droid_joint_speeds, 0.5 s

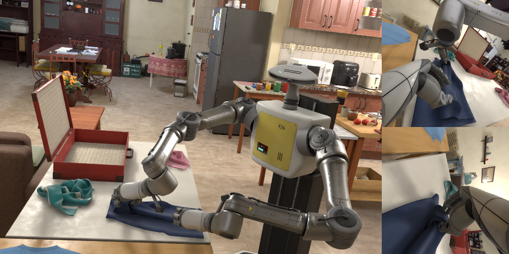R joints 89 12 -90 39 -131 97 -122, 755 -121 54, -24 -62 -75, 90 -44 7, 30, tips 15 28 134, 25 74 135, 6 74 135, -11 74 131. L joints 45 52 -51 104 115 -33 22, 594 52 70, -43 -80 -42, -88 48 0, 26, tips 15 -30 134, 25 -72 135, 7 -72 135, -12 -73 132. Torso joints 630. Base. Camera 1338 996 762, -58 -76 -29, -81 57 11

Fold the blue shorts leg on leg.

[0.06, -0.02, 0.10, -0.06, 0.05, -0.09, 0.03, 0.58, -0.002, -0.013, 0.000, 0.000, 0.014, 0.000, 0.000, 0.014, 0.000, 0.000, 0.014, 0.000, 0.09, 0.12, 0.01, -0.06, 0.00, -0.12, -0.06, 0.66, -0.003, 0.012, 0.000, 0.000, -0.013, 0.000, 0.000, -0.013, 0.000, 0.000, -0.013, 0.000, 0.000, 0.000, 0.000, 0.000]
